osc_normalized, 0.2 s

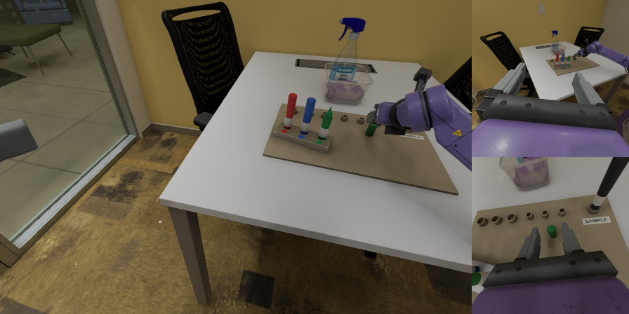R 541 -570 800, 71 -42 -57, -51 -86 0, 43. L 378 139 1024, 57 -82 -8, -81 -55 -20, 94. Base. Camera 131 -25 1126, 73 -22 -65, -29 -96 0

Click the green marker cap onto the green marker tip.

[0.036, -0.023, -0.049, 0.000, 0.000, 0.000, 0.09, 0.000, 0.000, 0.000, 0.000, 0.000, 0.000, -1.00, 0.000, 0.000, 0.000]
